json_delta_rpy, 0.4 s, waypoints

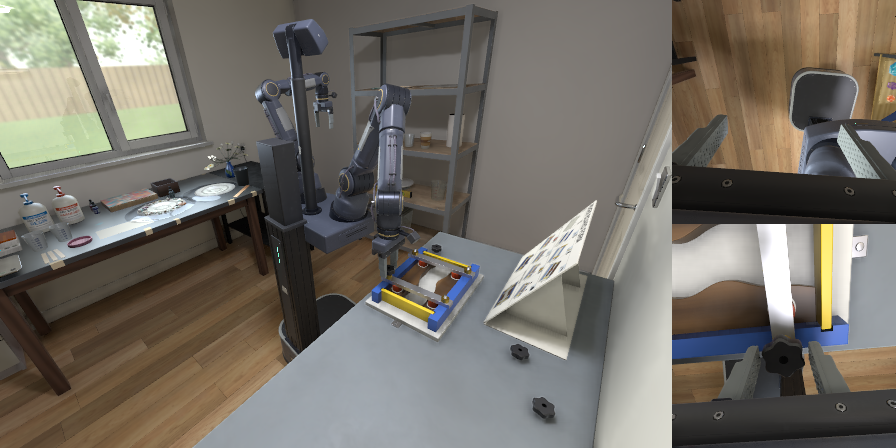R -94 -511 98, 0 -1 -100, -99 -15 0, 48. L 310 319 415, 0 0 -100, 0 -100 0, 110. Base. Camera -689 -1040 653, 54 71 -44, 78 -63 -6

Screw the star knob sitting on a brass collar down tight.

{"right": {"position": {"x": 0.1, "y": 0.2, "z": 0.3}, "rotation": {"roll": 0.3, "pitch": 0.4, "yaw": 51.7}}, "left": {"position": {"x": 0.2, "y": 0.0, "z": 0.0}}, "base": {"forward": -0.1, "left": -0.1, "turn_left": 0.0}}
